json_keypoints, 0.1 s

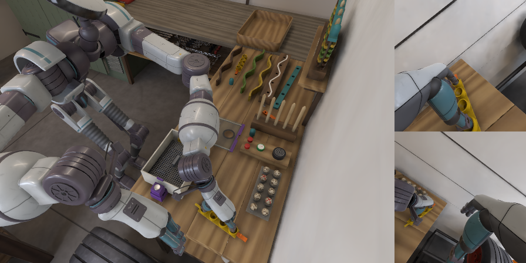R 751 -484 284, -1 0 -100, 100 0 -1, 119, tips 21 -14 152, 30 130 154, 6 130 155. L 863 -308 28, 0 1 -100, -98 18 0, 66, tips 22 1 153, 21 -117 154, 9 -54 93. Base. Camera 930 -586 880, -29 56 -78, 90 44 -2
{"right": {"points": [751.5, -483.7, 403.6, 681.0, -484.4, 284.1, 820.0, -484.2, 283.1], "thumb": [21.3, -13.6, 151.9], "index": [29.9, 129.6, 153.6], "middle": [5.8, 130.3, 154.5]}, "left": {"points": [862.9, -308.7, 147.6, 820.4, -299.9, 27.8, 905.0, -315.3, 27.5], "thumb": [21.7, 0.8, 153.0], "index": [21.4, -116.8, 154.2], "middle": [8.6, -54.4, 92.9]}, "base": [0.0, 0.0, 0.000]}

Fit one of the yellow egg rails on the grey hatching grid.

{"right": {"points": [751.4, -483.8, 403.6, 681.0, -484.4, 284.1, 820.0, -484.2, 283.0], "thumb": [21.2, -13.5, 151.9], "middle": [5.7, 130.2, 154.5]}, "left": {"points": [862.9, -308.6, 147.8, 827.7, -301.2, 27.9, 897.7, -313.9, 27.7], "thumb": [21.7, -5.2, 154.0], "index": [21.4, -110.8, 155.2], "middle": [8.6, -54.4, 91.9]}, "base": [-0.1, -0.1, 0.000]}
